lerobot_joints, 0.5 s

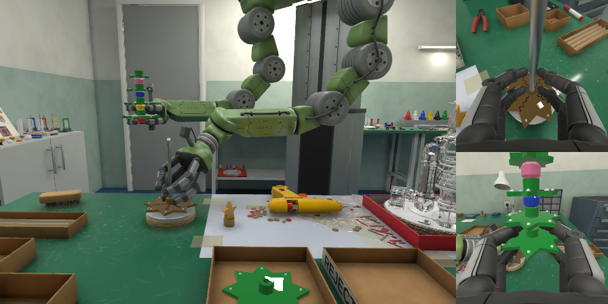R joints 27 -21 53 59 116 -90 27, 575 -173 231, 66 75 0, 75 -66 0, 18, tips 19 -16 146, 18 18 146, -18 17 146, -18 -16 146. L joints -36 -7 36 60 116 63 -45, 608 2 64, 81 14 -57, 18 -98 0, 14, tips 18 15 147, 18 -14 147, -18 -17 147, -18 17 147. Torso joints 722. Base. Camera 936 532 270, -69 -70 -18, -72 70 1
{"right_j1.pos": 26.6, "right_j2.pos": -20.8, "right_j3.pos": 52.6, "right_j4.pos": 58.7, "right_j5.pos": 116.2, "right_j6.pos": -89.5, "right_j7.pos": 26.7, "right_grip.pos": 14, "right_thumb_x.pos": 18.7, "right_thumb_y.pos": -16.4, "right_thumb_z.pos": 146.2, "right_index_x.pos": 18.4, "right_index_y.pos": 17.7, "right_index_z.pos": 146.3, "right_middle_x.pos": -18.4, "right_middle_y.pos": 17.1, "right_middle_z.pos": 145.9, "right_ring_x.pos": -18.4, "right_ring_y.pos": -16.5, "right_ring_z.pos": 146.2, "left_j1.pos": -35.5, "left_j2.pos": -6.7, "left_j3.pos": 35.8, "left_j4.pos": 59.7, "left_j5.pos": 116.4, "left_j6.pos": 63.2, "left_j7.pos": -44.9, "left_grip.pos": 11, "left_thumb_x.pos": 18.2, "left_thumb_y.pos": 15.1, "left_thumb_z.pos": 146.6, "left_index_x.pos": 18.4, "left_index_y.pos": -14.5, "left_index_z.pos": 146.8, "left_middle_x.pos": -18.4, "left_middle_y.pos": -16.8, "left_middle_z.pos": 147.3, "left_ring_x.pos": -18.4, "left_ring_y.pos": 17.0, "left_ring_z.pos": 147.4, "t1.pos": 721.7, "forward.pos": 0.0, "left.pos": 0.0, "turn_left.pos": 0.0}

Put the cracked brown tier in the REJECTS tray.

{"right_j1.pos": 26.6, "right_j2.pos": -20.9, "right_j3.pos": 52.7, "right_j4.pos": 58.7, "right_j5.pos": 116.2, "right_j6.pos": -89.5, "right_j7.pos": 26.7, "right_grip.pos": 3, "right_thumb_x.pos": 18.6, "right_thumb_y.pos": -2.7, "right_thumb_z.pos": 140.5, "right_index_x.pos": 19.4, "right_index_y.pos": -3.3, "right_index_z.pos": 137.3, "right_middle_x.pos": -17.4, "right_middle_y.pos": -0.9, "right_middle_z.pos": 138.9, "right_ring_x.pos": -17.4, "right_ring_y.pos": 2.5, "right_ring_z.pos": 138.2, "left_j1.pos": -35.6, "left_j2.pos": -12.3, "left_j3.pos": 48.8, "left_j4.pos": 67.8, "left_j5.pos": 117.9, "left_j6.pos": 77.2, "left_j7.pos": -61.9, "left_grip.pos": 10, "left_thumb_x.pos": 18.2, "left_thumb_y.pos": 15.2, "left_thumb_z.pos": 146.6, "left_index_x.pos": 18.4, "left_index_y.pos": -15.2, "left_index_z.pos": 146.0, "left_middle_x.pos": -18.4, "left_middle_y.pos": -7.6, "left_middle_z.pos": 144.2, "left_ring_x.pos": -18.4, "left_ring_y.pos": 8.0, "left_ring_z.pos": 144.4, "t1.pos": 721.9, "forward.pos": -0.1, "left.pos": 0.0, "turn_left.pos": 0.0}
